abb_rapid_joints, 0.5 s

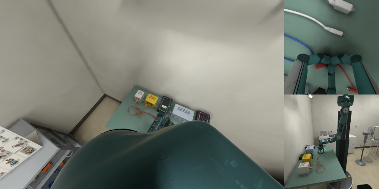R joints 72 5 74 -41 -74 -92, 119 -337 -3, 0 0 -100, 86 51 0, 2, tips 0 -10 135, 5 3 136, -10 6 136. Torso joints 834. Base. Head -38 57. Camera 85 -43 896, 43 -33 -84, -61 -79 0
MoveAbsJ [71.7,5.4,73.7,-40.8,-73.8,-92.3], vmax, fine, tool0;
g_MoveTo 1.8;
Set_thumb [0.0,-10.3,135.4];
Set_index [4.7,2.7,136.1];
Set_middle [-10.3,6.0,136.1];
Set_torso [834.4];
Set_base [0.0,0.0,0.0];
Set_head [-37.9,57.0];

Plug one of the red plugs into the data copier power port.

MoveAbsJ [71.9,6.1,72.4,-40.9,-73.2,-92.1], vmax, fine, tool0;
g_MoveTo 0.0;
Set_thumb [0.0,-8.5,134.3];
Set_index [-0.5,-0.4,132.7];
Set_middle [-4.8,3.3,133.5];
